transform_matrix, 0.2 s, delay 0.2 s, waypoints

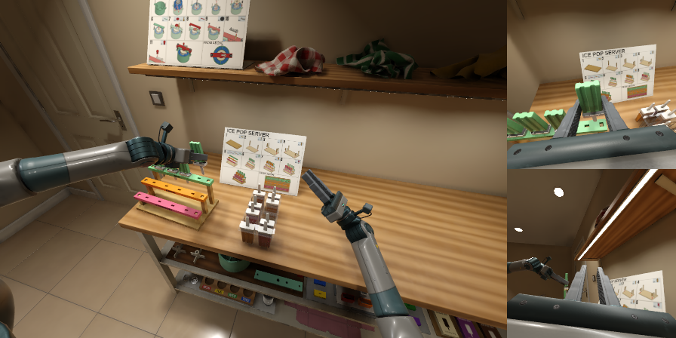R 711 -31 1127, 40 76 51, 92 -32 -24, 26. L 718 399 1132, 82 -14 -56, -11 -99 9, 46. Base. Head 14 37. Camera 139 24 1565, 77 20 -60, 25 -97 0
right matrix: 0.017 0.918 0.396 0.711 -0.564 -0.318 0.762 -0.031 0.825 -0.236 0.513 1.127; gripper: 0.026
left matrix: 0.567 -0.108 0.817 0.718 0.015 -0.990 -0.141 0.399 0.824 0.093 -0.559 1.132; gripper: 0.046
base: 0.000 0.000 0.000
head: 0.250 0.645

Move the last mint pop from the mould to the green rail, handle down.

right matrix: 0.017 0.921 0.390 0.711 -0.564 -0.313 0.764 -0.032 0.825 -0.233 0.514 1.127
left matrix: 0.545 -0.107 0.831 0.717 -0.059 -0.994 -0.090 0.418 0.836 0.000 -0.549 1.113; gripper: 0.042
base: 0.000 0.001 0.000
head: 0.250 0.647
